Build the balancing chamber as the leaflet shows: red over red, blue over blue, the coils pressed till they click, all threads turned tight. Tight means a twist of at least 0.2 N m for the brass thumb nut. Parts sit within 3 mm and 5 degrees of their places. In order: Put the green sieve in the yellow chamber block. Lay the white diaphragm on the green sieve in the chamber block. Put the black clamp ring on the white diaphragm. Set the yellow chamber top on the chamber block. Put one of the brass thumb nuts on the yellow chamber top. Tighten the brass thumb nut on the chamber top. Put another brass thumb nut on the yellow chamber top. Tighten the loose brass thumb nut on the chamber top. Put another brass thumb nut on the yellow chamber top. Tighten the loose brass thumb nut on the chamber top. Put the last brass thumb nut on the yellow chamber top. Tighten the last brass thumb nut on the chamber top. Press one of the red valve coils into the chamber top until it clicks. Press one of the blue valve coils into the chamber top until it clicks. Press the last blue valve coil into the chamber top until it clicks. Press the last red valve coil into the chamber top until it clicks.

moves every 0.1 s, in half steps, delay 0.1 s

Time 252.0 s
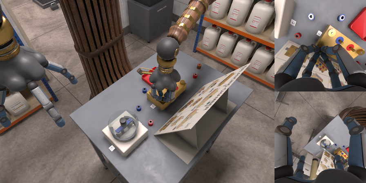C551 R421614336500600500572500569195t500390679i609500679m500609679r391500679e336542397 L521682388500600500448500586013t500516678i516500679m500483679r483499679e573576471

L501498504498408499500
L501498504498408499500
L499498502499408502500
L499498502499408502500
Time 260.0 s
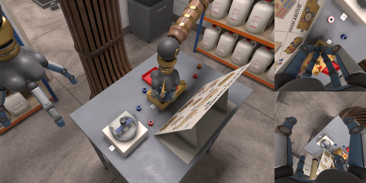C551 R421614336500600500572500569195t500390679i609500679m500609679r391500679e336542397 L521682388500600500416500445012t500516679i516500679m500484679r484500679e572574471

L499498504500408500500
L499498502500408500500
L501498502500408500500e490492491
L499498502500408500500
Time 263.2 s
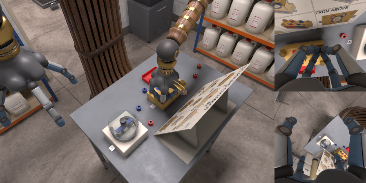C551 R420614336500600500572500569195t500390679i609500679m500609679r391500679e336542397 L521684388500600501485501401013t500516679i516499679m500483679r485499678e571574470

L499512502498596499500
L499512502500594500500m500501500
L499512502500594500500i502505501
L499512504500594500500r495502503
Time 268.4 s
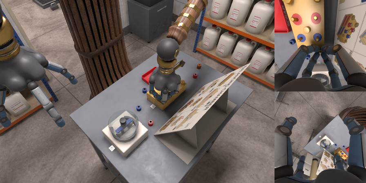C551 R421614336500600500572500569195t500390679i609500679m500609679r391500679e335541397 L521683388500600500600500494014t500517679i516500679m500483679r484500679e570568469

L499500504500484500500
L501502504500498500500
hold
L501502504500508500500r499501500
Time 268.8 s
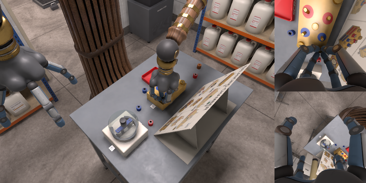C551 R420614336500600500572500569195t500390679i609500679m500609679r391500679e336542397 L521684388500600500596500526014t500517679i516500679m500483679r484500679e568566468

L499506504500540500500i501500500e509540505
L499510504500576500500
L501510502500592500500
L501510502500594500500r498499501
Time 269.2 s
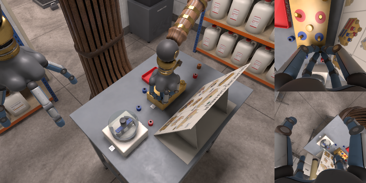C551 R420614336500600500572500569195t500390679i609500679m500609679r391500679e336541397 L521684388500600500600500506014t500517679i516499678m500483679r484501678e570570469

L501510504500594500500m500501500r498499502
L501510504500594500500
L501510504500594500500i501502501
L501510504500594500500t500499500i500503501r497499502
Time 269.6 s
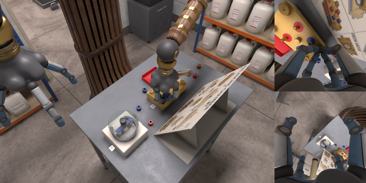C551 R420614336500600500572500569195t500390679i609500679m500609679r391500679e336541397 L521684387500600500574500433014t500516679i516498678m500483679r485501678e571572469

L501510504500596500500m500501500
L501510504500596500500
L501510504500594500500i500504501r497499502
L499510504500594500500
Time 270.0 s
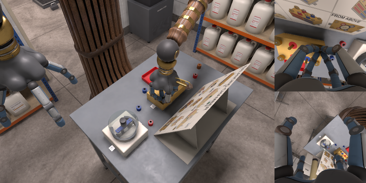C551 R421614336500600500572500569195t500390679i609500679m500609679r391500679e336541396 L521684388500600500511500401013t500516679i516499679m500483679r485500678e571573470

L499512504500594500500i501504501r496499503
L499512504500594500500m501502499
L499512504500594500500i501505501r496499503
L499512504500594500500
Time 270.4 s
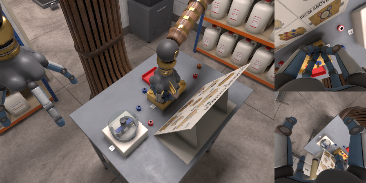C551 R421614336500600500572500569195t500390679i609500679m500609679r391500679e336541397 L521684388500600500451500413013t500516679i516499679m500483679r485500678e572574470

L499512504500596500500t500500501m500502499
L499512504500596500500t500500501
L501512504500594500500t500501500r495499503
L501512504500594500500m500502499
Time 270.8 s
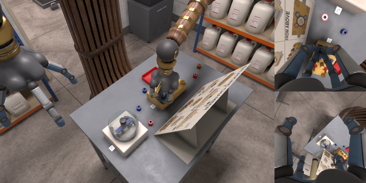C551 R421614336500600500572500569195t500390679i609500679m500609679r391500679e336541396 L521684388500600500403500475012t500516679i516501679m500484679r485500679e572575470

L499512504500594500500
L499512504500594500500r494498503
L499512504499596502500i500501500
L499512504499596502500
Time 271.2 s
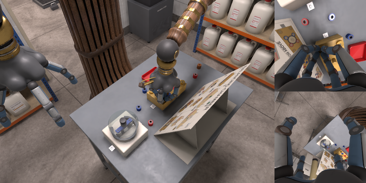C551 R421614336500600500572500569195t500390679i609500679m500609679r391500679e336541396 L521684388500600500410500544013t500516679i517502679m500484679r485500679e572576471

L499512504500594500500i500500499
L499512504500594500500i500499499r494498503
L499512504500594500500r493498503
L499512504500594500500i500499500m500501499r493497503
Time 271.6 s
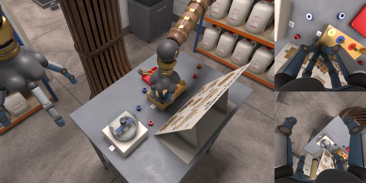C551 R420614336500600500572500569195t500390679i609500679m500609679r391500679e336541397 L521684387500600500453500588013t500517679i517502679m500484679r485501678e572577471

L499512504499596502500
L499510504499590502500
L501508504500556500500t500499500m503500500
Lm504500501r502500500
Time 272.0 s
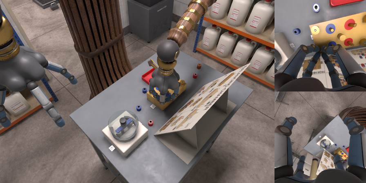C551 R420614336500600500572500569195t500390679i609500679m500609679r391500679e336541397 L521685387499600500530500595013t500517679i516499678m497485678r478499681e573578471

Lm505500501r504501499
L501510504m506500501r505502498
L501508504t500502499i503502500m507496500r502502497
L501502504t500509499i509502500m507489500r496502496
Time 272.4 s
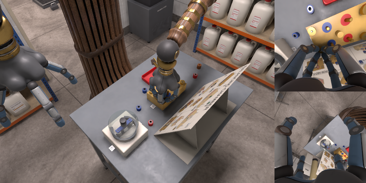C551 R420614336500600500572500569195t500390679i609500679m500609679r391500679e336541397 L521685387500600500537500593012t500517679i517499679m497485678r479499681e573578471

L501496504500496500500t500512500i512502500m507486501r493501497
L499490504500468500500t500511500i511501500m503488501r493500499
L499486504500436500500t500503501i504499500m498496501r496500501
L499492504500422500500i499499500m496501500
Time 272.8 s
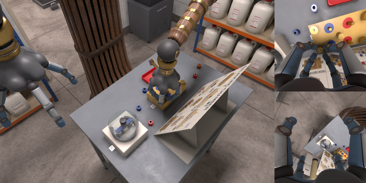C551 R421614335500600500572500569195t500390679i609500679m500609679r391500679e336541397 L521684387500600500520500598037t500529678i528501678m504472679r474500678e573577471

L499496504500418500500t500498500r500500501
L499498504500418500500
L501500502498426499500t500499500
L501506502498454499500
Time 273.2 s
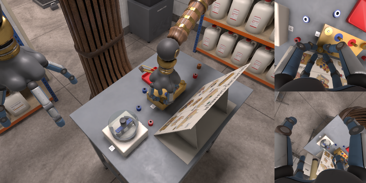C551 R421614336500600500572500569195t500390679i609500679m500609679r391500679e335541397 L521683388500600500465500594034t500527678i527500678m500473679r473500679e573576471

L499510502
L499514504
L499514504
L499508504
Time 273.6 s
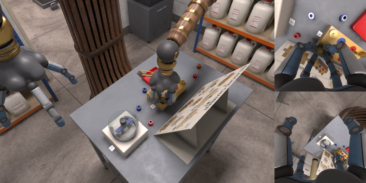C551 R421614336500600500572500569195t500390679i609500679m500609679r391500679e335541397 L521686388500600500447500585033t500526679i526500678m500474678r474500679e573577471

hold
L499500502500500500500
hold
L501498504t500497500i498500500m500502500r502500500
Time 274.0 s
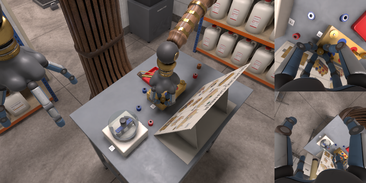C551 R421614336500600500572500569195t500390679i609500679m500609679r391500679e335541397 L521687387500600500447500585033t500526679i526500678m500474678r474500679e572578471

Lt500495500i496500500m500504500r505500500
Lt500495500m500504500
Lt500495500i496500500m500504500r505500500
Lt500495500i496500500m500505500r505500500
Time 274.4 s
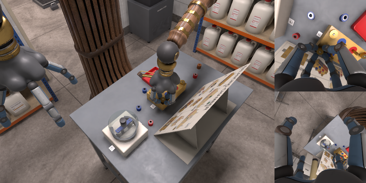C551 R421614336500600500572500569195t500390679i609500679m500609679r391500679e335541397 L521687388500600500447500585026t500522679i523500679m500476679r477500679e573578471

Lt500500499i496500500r505500500
Lt500498499i499500499m500501499r501500499
Lt500486492i482500489m500518489r518500489
Lt500473484i466500476m500534476r534500475
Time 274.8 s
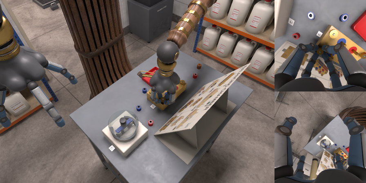C551 R421614336500600500572500569195t500390679i609500679m500609679r391500679e335541397 L521687388500600500447500585022t500521679i522500679m500479679r480500679e573578471

L499498502t500466476i456500464m500544464r544500463
Lt500468477i457501466m501543465r543499465
L499496502500508500500i458501467m501543466
L499496502500514500500
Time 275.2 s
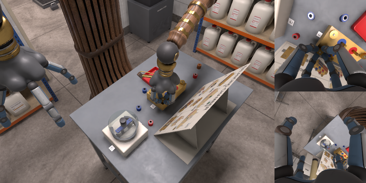C551 R421614336500600500572500569195t500390679i609500679m500609679r391500679e335541397 L521687388500600500447500585017t500518678i519499677m499481677r482501677e572578471

L499496502500516500500i459502467m502543466
L499496502498516499500
L499496502498516499500
L501496502500516500500
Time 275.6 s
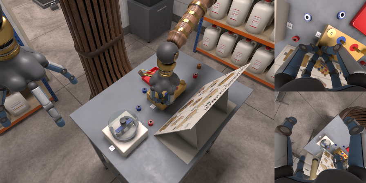C551 R421614336500600500572500569195t500390679i609500679m500609679r391500679e335541397 L521687388500600500458500591017t500518678i519499677m499481677r482501677e572578471

L501496502500516500500
L499496502500516500500
L499496502500518500500
L499496502498518499500
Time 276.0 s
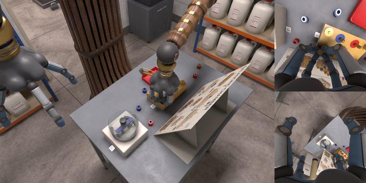C551 R421614336500600500572500569195t500390679i609500679m500609679r391500679e335541397 L521687388500600501468499595017t500518678i519499677m498481677r482501677e572578471

L499496502498516499500i459504468m504543466r543497466
L501496502500516500500
L501496502500518500500
L499496502500516500500
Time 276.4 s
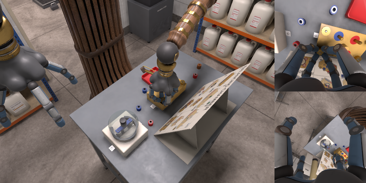C551 R421614336500600500572500569195t500390679i609500679m500609679r391500679e335541397 L521687388500600501480500598017t500518678i519499677m498481677r482501677e572578471

L499496502498510499500
hold
hold
L499496502499510502500i459505468m505543466r543496465
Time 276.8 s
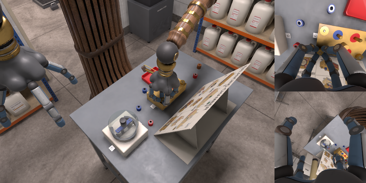C551 R421614336500600500572500569195t500390679i609500679m500609679r391500679e335541397 L521687388500600500485500599017t500518678i519498677m498481677r482501677e572578471

L499496502499516502500
L499496502500518500500
L499496502500518500500
L499496502498518499500i459506468m506543466
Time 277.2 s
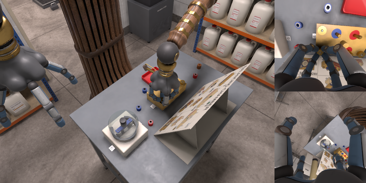C551 R421614336500600500572500569195t500390679i609500679m500609679r391500679e335541397 L521687388500600500495499600018t500518678i519498677m498481677r482501677e572579471

L499496502498518499500
L499496502500518500500t499468477i459507468r543494465
L499496502500518500500
L499496502500518500500
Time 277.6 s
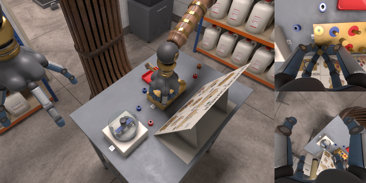C551 R421614336500600500572500569195t500390679i609500679m500609679r391500679e335541397 L521687388500600501507499600018t500518678i519498677m496481677r482503677e572579471

L499496502498518499500t499469477i459508467m510543465r543492465
L499496502498518499500
L499496502500518500500
L498496501499518502500t499469478i458509466m512543465r542489466
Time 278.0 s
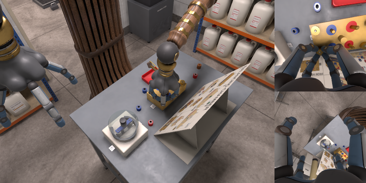C551 R421614336500600500572500569195t500390679i609500679m500609679r391500679e335541397 L521687388500600500517500598017t500517678i519498677m496481677r483504677e572579471

L496494501499516502500t499471479i458499467r539489467
L496494501500510500500t499471479r539489468
Lt499471480
Lt499471480i457498466m512544465
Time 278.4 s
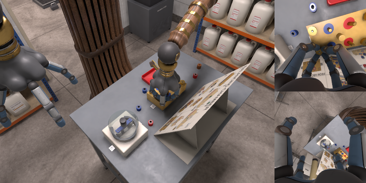C551 R421614336500600500572500569195t500390679i609500679m500609679r391500679e335541397 L522687388500600501526500596016t500516677i519505677m496480677r484504676e573579471

Lt499472480m513544465r539488468
L499498502500500500500t498472479i457498465m513544464
Lt498472480r538488469
Lt498472480i458497467m513544464
Lt498472481
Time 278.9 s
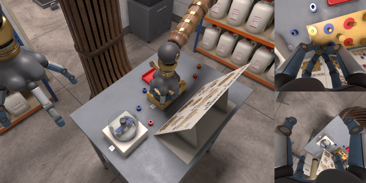C551 R420614336500600500572500569195t500390679i609500679m500609679r391500679e335541397 L522687388500600501525499597016t500516677i519505677m497480677r485503676e573579471

L499498502500500500500t498473481m514544464
Lt498473481r537488470
Lt498473481i457496466
Lt498473481m514544463
Lt498475482i459496468m512544464r536490471
Lt499487493i478498488m504523487r518496489
Lt500501500i499500500m500501500r501500500
Li501500500m500499500r499500500
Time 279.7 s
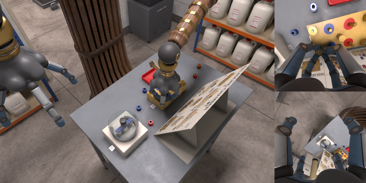C551 R421614336500600500572500569195t500390679i609500679m500609679r391500679e335541397 L522687388499600501524500597016t500516677i520505677m497480678r485503676e573579471

Lt500501499i501500499m501499499r499499499
Lt500501499i501500499m501499499r499499499
Lt500502499i502500499m501497499r498499499
Lt500503499i503500499m501497500r497499499
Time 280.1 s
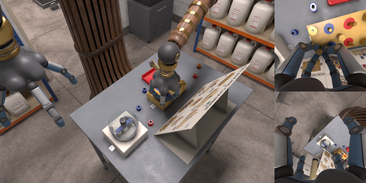C551 R420614336500600500572500569195t500390679i609500679m500609679r391500679e335541397 L522687388500600501525499597021t500519677i522505678m496478678r482504677e573579471

Lt500502500i503500500m501497501
Lt500502501i502499501m501499501r497499501
Lt500503502i500497502m501500501r496498502
L499492504500502500500i500498501m502500501
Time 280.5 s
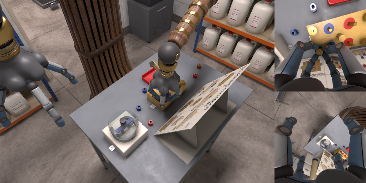C551 R421614336500600500572500569195t500390679i609500679m500609679r391500679e335541397 L522687388500600501525499597028t500522677i526504678m498475678r479503676e573579471

L495484503498504499500
L497470503498492499500t500501500i500499500
L502458507500472500500t500502500i500498500m501499500r498499501
L516458519500446500500i501498500
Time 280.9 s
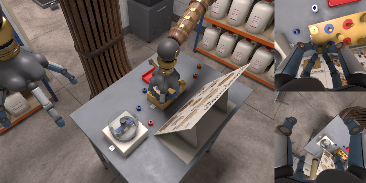C551 R421614336500600500572500569195t500390679i609500679m500609679r391500679e335541397 L521682388500600500521500598030t500524678i525502678m499475679r476501678e573577472

L533462536500422500500r498499501
L545472546500412500500
L550482551500408500500
L550490553499406502500i500499500
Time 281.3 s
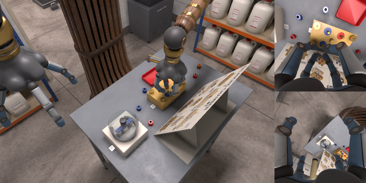C551 R421614336500600500572500569195t500390679i609500679m500609679r391500679e335541397 L529675395500600500462501592032t500526678i526501678m500474679r474500679e580570478

L552496552499406502500
L552502552502408501500
L550508553502406501500
L548514551500406500500
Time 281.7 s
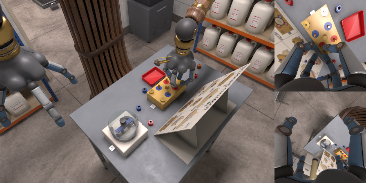C551 R421614336500600500572500569195t500390679i609500679m500609679r391500679e335542397 L540675407500600500410500544032t500526678i526500678m500474679r474500679e589566490

L540522542500418500500
L529526531502434501500
L516524519500452500500
L506520508500470500500
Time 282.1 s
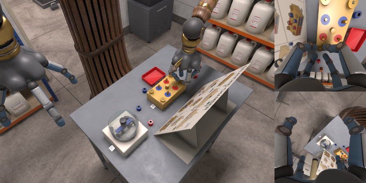C551 R421614336500600500572500569195t500390679i609500679m500609679r391500679e335542397 L549680415500600500401500487032t500526678i526500678m500474679r474500679e594567498

L499514504500486500500
L499508504
L499510504
L499514502
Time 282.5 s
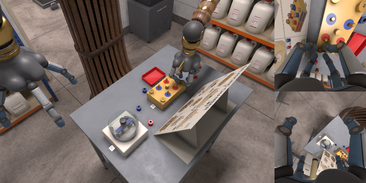C551 R420614336500600500572500569195t500390679i609500679m500609679r391500679e335542397 L549684415500600500403500477032t500526678i526500678m500474679r474500679e595568498

L499514502
L501508502
hold
L499500504
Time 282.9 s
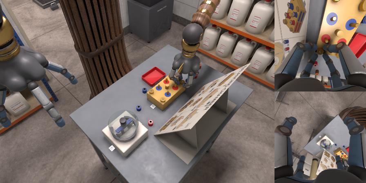C551 R421614336500600500572500569195t500390679i609500679m500609679r391500679e335542397 L549686415500600500403500477032t500526678i526500678m500474679r474500679e595570498

hold
hold
Lt500499500i499500500m500502500r502500500
Lt500496500i496500500m500505500r505500500
hold
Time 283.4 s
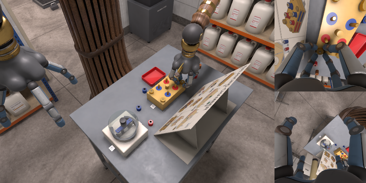C551 R421614336500600500572500569195t500390679i609500679m500609679r391500679e335542397 L549687415500600500403500477031t500525678i526500678m500475679r475500679e595570498

Lt500496500i496500500m500505500r505500500
Lt500496500i496500500m500505500r505500500
Lt500496500i496500500m500505500r505500500
Lt500501500i499500500m500501499r501500499
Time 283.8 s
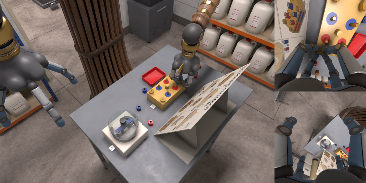C551 R421614336500600500572500569195t500390679i609500679m500609679r391500679e335542397 L549687415500600500403500477022t500521679i522500679m500479679r480500679e595570498

Lt500490494i484500491m500518490r517500490
Lt500478485i467500477m500534476r534500476
Lt500468478i455500464m500545463r545500463
Lt500470479i457500465
